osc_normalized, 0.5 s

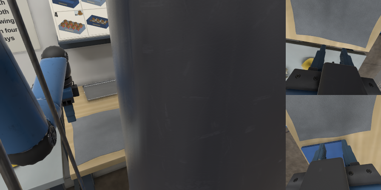R 462 -128 112, 0 0 -100, 100 1 0, 42. L 461 128 112, 0 0 -100, -100 -1 0, 40. Base. Camera -201 89 500, 83 -32 -47, -38 -92 -5

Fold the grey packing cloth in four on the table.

[0.004, -0.027, -0.425, 0.004, -0.006, -0.014, 0.10, 0.005, -0.028, -0.420, 0.001, 0.000, -0.011, 0.16, 0.000, 0.000, 0.000]
